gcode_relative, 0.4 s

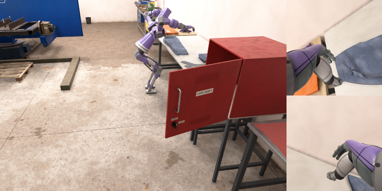R 538 -302 1082, 55 25 -80, 83 -5 55, 52, tips 15 13 125, 21 80 125, 4 80 125, -12 81 122. L 366 450 1052, -14 -2 -99, -98 -13 14, 62, tips 15 -8 124, 21 -85 125, 4 -85 125, -12 -86 122. Base. Camera -580 -3186 1742, 13 86 -50, 99 -14 0

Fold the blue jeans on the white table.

T1 G91 G1 X7.9 Y-16.4 Z-10.5 A-0.9 B4.2 C-14.2 S52.3
T2 G91 G1 X0.0 Y0.0 Z0.0 A0.0 B0.0 C0.0 S62.2
